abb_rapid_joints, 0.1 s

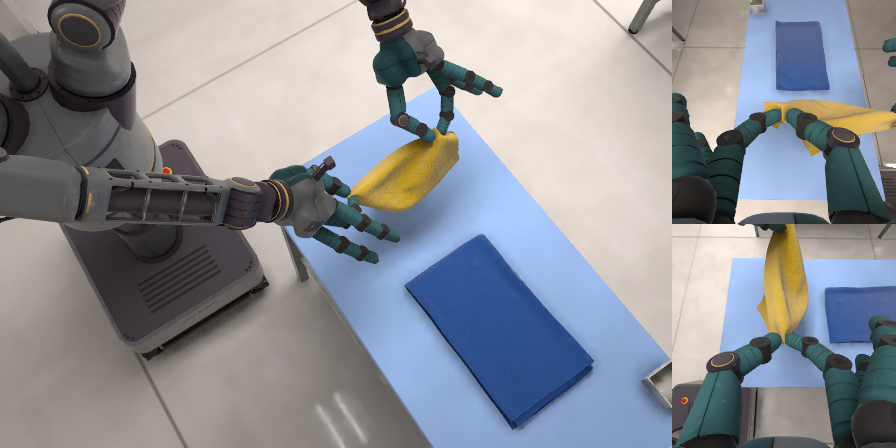R joints -22 63 20 95 3 13 26, 561 475 1050, 0 66 -75, 100 1 1, 5, tips 0 -19 231, 37 145 221, 0 14 234, -37 145 221. L joints 54 21 -10 112 -100 -34 135, 539 730 1083, 70 1 -72, 1 -100 0, 5, tips 0 18 232, 37 -158 212, 0 -15 235, -37 -156 214. Torso joints 213. Camera 1093 176 2396, -34 17 -93, 54 84 -5
T_ROB_R: MoveAbsJ [-22.5,63.1,19.9,94.7,2.9,12.6,26.4], vmax, fine, tool0;
T_ROB_R: g_MoveTo 4.5;
T_ROB_R: Set_thumb [0.0,-18.8,231.3];
T_ROB_R: Set_index [36.8,144.6,221.3];
T_ROB_R: Set_middle [0.0,14.0,233.7];
T_ROB_R: Set_ring [-36.8,145.2,221.2];
T_ROB_L: MoveAbsJ [53.7,21.5,-10.3,111.6,-100.2,-34.2,134.9], vmax, fine, tool0;
T_ROB_L: g_MoveTo 5.2;
T_ROB_L: Set_thumb [0.0,18.4,232.5];
T_ROB_L: Set_index [36.8,-158.3,211.8];
T_ROB_L: Set_middle [0.0,-15.1,235.2];
T_ROB_L: Set_ring [-36.8,-155.6,214.2];
Set_torso [213.4];

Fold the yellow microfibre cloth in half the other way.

T_ROB_R: MoveAbsJ [-21.8,62.2,21.0,95.0,3.2,13.5,26.2], vmax, fine, tool0;
T_ROB_R: g_MoveTo 1.3;
T_ROB_R: Set_thumb [0.0,-18.0,230.4];
T_ROB_R: Set_index [36.9,144.7,221.2];
T_ROB_R: Set_middle [0.0,12.5,233.3];
T_ROB_R: Set_ring [-36.9,145.1,221.3];
T_ROB_L: MoveAbsJ [54.0,20.4,-10.6,111.7,-101.2,-35.8,135.6], vmax, fine, tool0;
T_ROB_L: g_MoveTo 0.0;
T_ROB_L: Set_thumb [0.0,15.9,231.4];
T_ROB_L: Set_index [36.9,-157.9,212.2];
T_ROB_L: Set_middle [0.0,-12.1,234.1];
T_ROB_L: Set_ring [-36.9,-160.2,210.1];
